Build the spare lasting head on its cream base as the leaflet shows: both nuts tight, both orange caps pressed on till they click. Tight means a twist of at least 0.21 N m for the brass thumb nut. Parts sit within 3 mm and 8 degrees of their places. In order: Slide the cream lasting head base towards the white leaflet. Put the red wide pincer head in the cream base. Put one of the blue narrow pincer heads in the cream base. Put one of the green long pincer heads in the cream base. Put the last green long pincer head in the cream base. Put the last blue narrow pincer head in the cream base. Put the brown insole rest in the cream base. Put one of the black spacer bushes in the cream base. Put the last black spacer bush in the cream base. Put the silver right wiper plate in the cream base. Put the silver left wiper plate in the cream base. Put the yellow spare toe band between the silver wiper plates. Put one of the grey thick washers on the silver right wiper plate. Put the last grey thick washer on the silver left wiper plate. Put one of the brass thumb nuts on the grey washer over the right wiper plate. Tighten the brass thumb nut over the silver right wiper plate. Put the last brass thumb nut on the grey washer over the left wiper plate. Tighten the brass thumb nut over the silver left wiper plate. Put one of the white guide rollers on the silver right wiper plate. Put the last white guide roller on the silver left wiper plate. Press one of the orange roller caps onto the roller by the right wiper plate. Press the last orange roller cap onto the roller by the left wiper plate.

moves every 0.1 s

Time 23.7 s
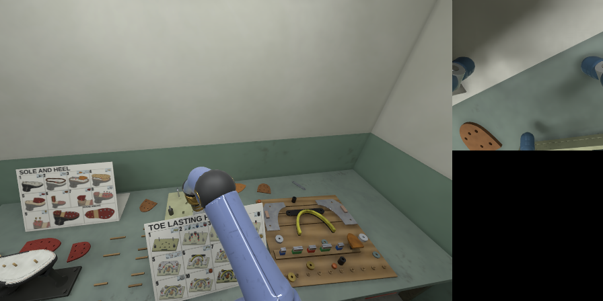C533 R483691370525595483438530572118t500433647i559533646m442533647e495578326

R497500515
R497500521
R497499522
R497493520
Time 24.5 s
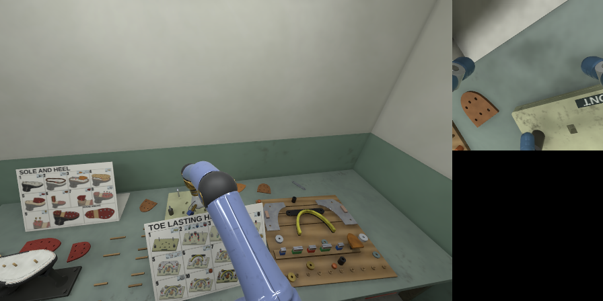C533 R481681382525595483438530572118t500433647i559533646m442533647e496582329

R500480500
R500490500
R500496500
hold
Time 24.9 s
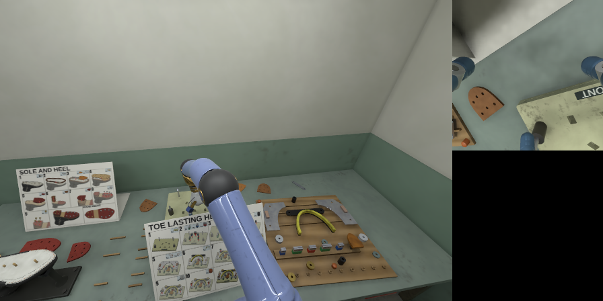C533 R481675382525595483438530572118t500433647i559533646m442533647e497579327

hold
R502499505501503501500
R504497510502506503500t500503500i497499500m503499500
R507497517503510505500t500508500i492496500m508496500
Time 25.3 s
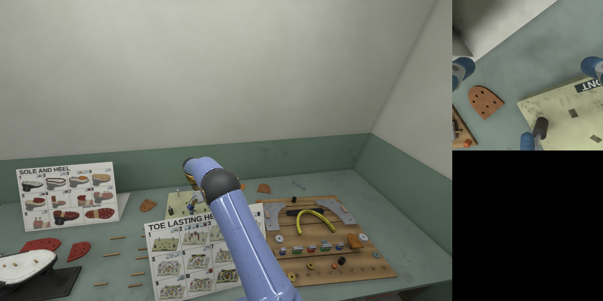C533 R482675385522596483441527576115t500435647i557533646m443533646e498579328

R509497522505514506500t500512500i489494500m511494500
R509499525506516506500i489494500m511494500
R509499526507516506500t500506500i489494500m511494500
R510500527507516506500t500504500i489494500m511494500
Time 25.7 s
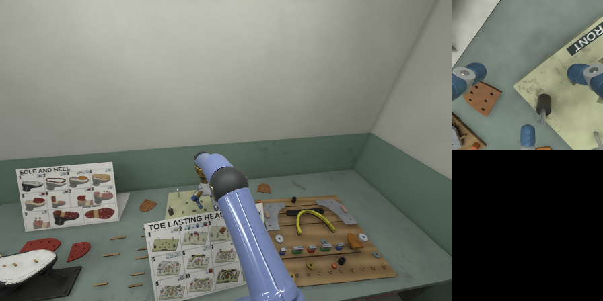C533 R486674395510599488458515590088t500446647i544526646m456526646e503581332

R509500526508516506500t500504500i489494500m510494500
R509501525508515506500t500506500i490494500m510494500
R509502523508514505500t500508500i491494500m509495500
R507504518506511503500t500511500i496497500m504497500
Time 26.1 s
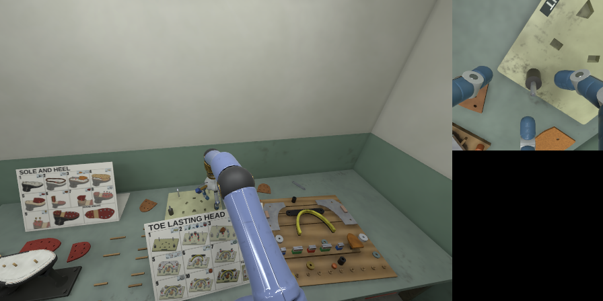C533 R489675406501600497478503597065t500453647i533519647m468519647e508582334

R504505512504508502500t500512500i496498500m503498500
R502503506503504501500t500503499i496498499m504497499
Rt500513496i480489493m520489493
Rt500504500i499499500m501500500
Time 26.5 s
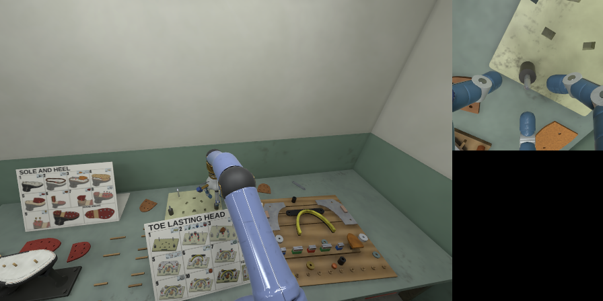C533 R490676408500600500483500599050t500462646i526515645m474515645e508583335

Rt500512498i489494497m511494497
R500501500t500498502i509505503m491505503
R500509500i507504502m493504502
R500518500
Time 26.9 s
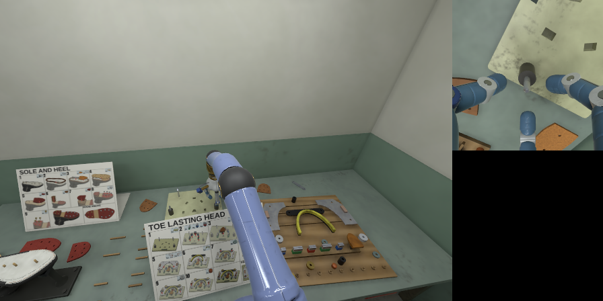C533 R490679408500600500483500598049t500466646i527516646m473516646e508583335

R500525499
R501527499
R501524499
R500518500
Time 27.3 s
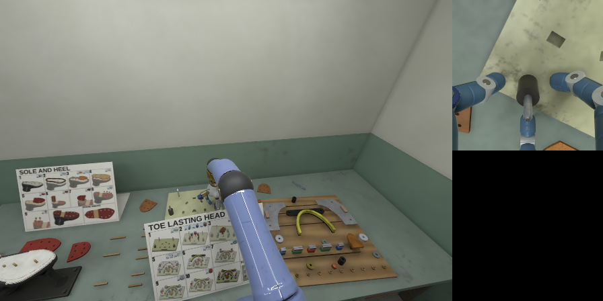C533 R490688408500600500483500598053t500465647i530517646m470517647e508589337

R500510500
hold
R500500500
Rt500503500i498499500m502498500
Rt500509500i493496500m507496500
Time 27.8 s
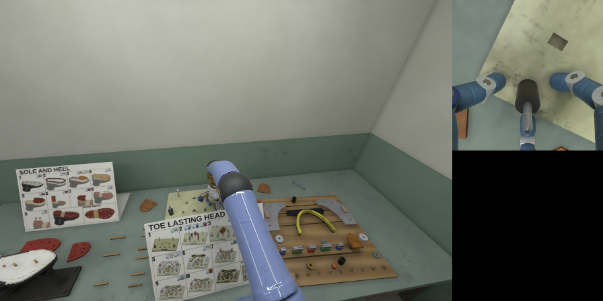C533 R490691408500600500483500598052t500466647i529517646m471517647e507590338

Rt500512500i490494500m510494500
Rt500512500i490494500m510494500
Rt500511500i490494500m511494500
Rt500504498i495497498m505497498
